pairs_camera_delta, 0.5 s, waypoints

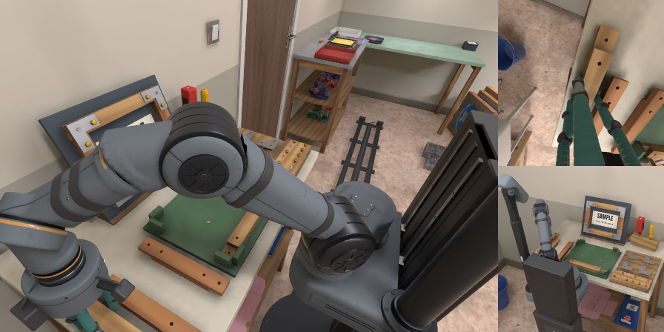R -292 304 511, -7 79 61, -55 -55 64, 53. Base. Camera 582, 7 -78 -62

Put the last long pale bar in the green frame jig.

position x=+4 y=-34 z=-17 rotation rx=+0.0 ry=+1.3 rz=+0.7 grip=-7 | base forward=+0 left=+0 turn_left=+0.0
